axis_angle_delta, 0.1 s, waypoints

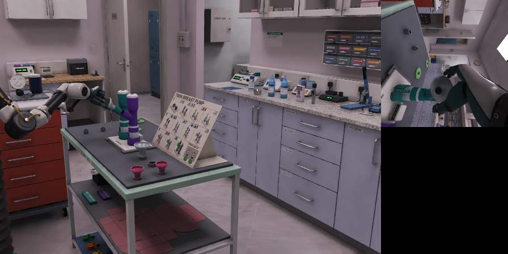R 576 -368 224, 73 -37 -57, 57 79 23, 86, tips 15 -2 125, 24 99 126, 6 99 126, -10 43 57, -22 42 51. Base. Camera -872 -1688 613, 84 48 -26, 49 -87 0

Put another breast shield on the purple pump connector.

position: -0.1 0.0 0.0; rotation: 0.46 0.89 -0.04 0.4; gripper: 9.4; thumb: 0.0 -0.6 0.0; index: 0.0 0.3 0.0; middle: 0.0 0.4 0.0; ring: 0.0 -0.2 0.4; little: 0.1 -0.1 0.3
base: -0.1 0.0 0.0
